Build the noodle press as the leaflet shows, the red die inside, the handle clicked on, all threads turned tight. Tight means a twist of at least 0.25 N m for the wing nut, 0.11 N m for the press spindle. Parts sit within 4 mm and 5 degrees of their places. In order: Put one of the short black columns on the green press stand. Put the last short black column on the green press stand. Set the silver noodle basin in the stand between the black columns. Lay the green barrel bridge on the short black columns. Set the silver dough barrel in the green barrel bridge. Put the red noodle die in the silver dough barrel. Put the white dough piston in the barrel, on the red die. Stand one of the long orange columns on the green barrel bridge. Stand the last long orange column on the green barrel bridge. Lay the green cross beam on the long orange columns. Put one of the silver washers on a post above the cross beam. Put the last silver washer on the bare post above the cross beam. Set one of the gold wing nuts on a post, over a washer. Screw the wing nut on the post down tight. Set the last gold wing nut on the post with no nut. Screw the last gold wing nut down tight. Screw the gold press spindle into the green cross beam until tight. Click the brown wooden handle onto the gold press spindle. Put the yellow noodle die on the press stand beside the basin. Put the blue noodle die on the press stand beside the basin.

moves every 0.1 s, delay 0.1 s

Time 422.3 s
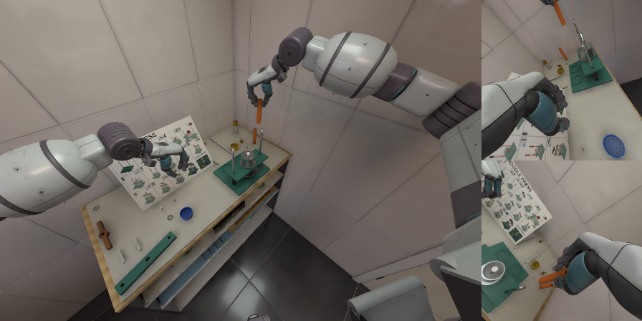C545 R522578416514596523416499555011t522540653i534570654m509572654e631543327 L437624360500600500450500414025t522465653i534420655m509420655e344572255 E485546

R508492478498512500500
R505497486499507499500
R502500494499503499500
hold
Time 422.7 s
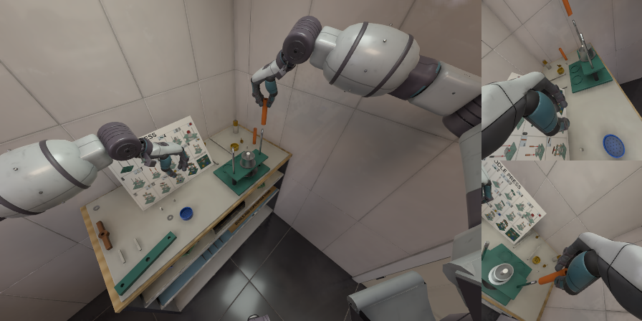C545 R526574408518596520425500567011t522540653i534570654m509572654e634541325 L437624360500600500450500414025t522465653i534420655m509420655e344572255 E485546

Rt499515495
hold
hold
R500505501498500502500
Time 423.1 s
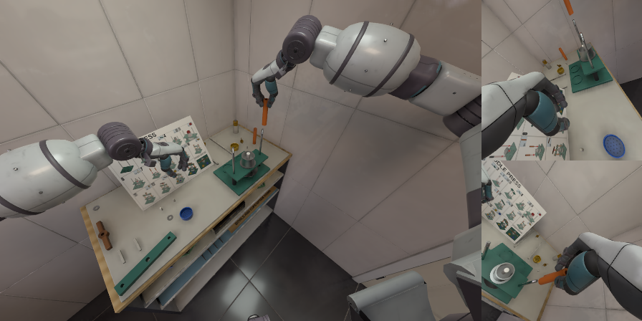C545 R526574408518597519426501567011t522540653i534570654m509573655e633541325 L437624360500600500450500414025t522465653i534420655m509420655e344572255 E485546

R500510502497500504500
R501513503497500503500
R501510502498500502500
R500508500
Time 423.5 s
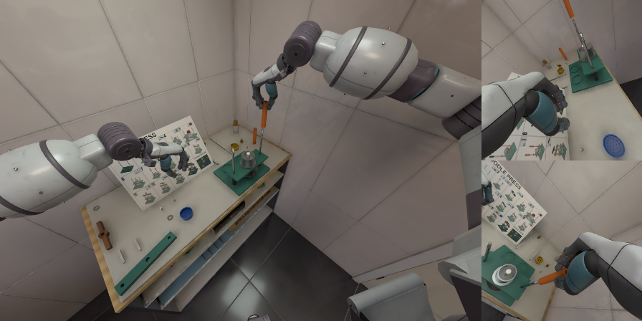C545 R526578408514598515426500567011t522540653i534570654m509573655e634543324 L437624360500600500450500414025t522465653i534420655m509420655e344572255 E485546

R500508499
R500508499
R500507500
hold
